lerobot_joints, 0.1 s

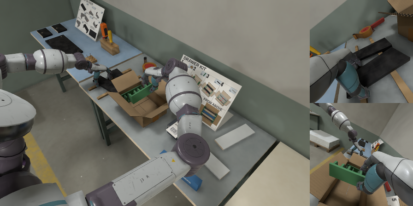R joints 106 11 -79 67 112 -60 -37, 775 231 220, -13 19 -97, 6 98 18, 28, tips 21 34 153, 30 82 154, 6 82 154. L joints 97 81 -93 85 77 -32 20, 709 667 33, 2 -2 -100, -99 -12 -2, 89, tips 22 -4 153, 30 -113 155, 6 -113 154. Torso joints 463. Base. Camera 204 -479 1009, 46 53 -71, 75 -66 0
{"right_j1.pos": 105.8, "right_j2.pos": 10.6, "right_j3.pos": -78.6, "right_j4.pos": 67.0, "right_j5.pos": 111.7, "right_j6.pos": -59.9, "right_j7.pos": -37.4, "right_grip.pos": 23, "right_thumb_x.pos": 21.0, "right_thumb_y.pos": 34.3, "right_thumb_z.pos": 152.8, "right_index_x.pos": 30.0, "right_index_y.pos": 82.2, "right_index_z.pos": 154.1, "right_middle_x.pos": 5.7, "right_middle_y.pos": 82.4, "right_middle_z.pos": 154.1, "left_j1.pos": 97.1, "left_j2.pos": 80.6, "left_j3.pos": -93.2, "left_j4.pos": 85.2, "left_j5.pos": 76.9, "left_j6.pos": -31.9, "left_j7.pos": 20.3, "left_grip.pos": 74, "left_thumb_x.pos": 21.6, "left_thumb_y.pos": -3.7, "left_thumb_z.pos": 153.0, "left_index_x.pos": 29.6, "left_index_y.pos": -112.6, "left_index_z.pos": 154.6, "left_middle_x.pos": 5.8, "left_middle_y.pos": -112.6, "left_middle_z.pos": 154.2, "t1.pos": 463.1, "forward.pos": 0.0, "left.pos": 0.0, "turn_left.pos": 0.0}

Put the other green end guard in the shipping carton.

{"right_j1.pos": 104.4, "right_j2.pos": 5.7, "right_j3.pos": -77.6, "right_j4.pos": 57.3, "right_j5.pos": 112.3, "right_j6.pos": -63.0, "right_j7.pos": -45.4, "right_grip.pos": 10, "right_thumb_x.pos": 23.9, "right_thumb_y.pos": 58.3, "right_thumb_z.pos": 145.7, "right_index_x.pos": 29.6, "right_index_y.pos": 68.0, "right_index_z.pos": 150.1, "right_middle_x.pos": 6.0, "right_middle_y.pos": 75.2, "right_middle_z.pos": 151.9, "left_j1.pos": 97.1, "left_j2.pos": 80.3, "left_j3.pos": -93.3, "left_j4.pos": 84.7, "left_j5.pos": 78.0, "left_j6.pos": -32.5, "left_j7.pos": 19.3, "left_grip.pos": 75, "left_thumb_x.pos": 21.2, "left_thumb_y.pos": -3.0, "left_thumb_z.pos": 153.5, "left_index_x.pos": 29.7, "left_index_y.pos": -112.9, "left_index_z.pos": 154.6, "left_middle_x.pos": 6.0, "left_middle_y.pos": -113.8, "left_middle_z.pos": 155.5, "t1.pos": 463.0, "forward.pos": 0.0, "left.pos": 0.2, "turn_left.pos": 0.0}
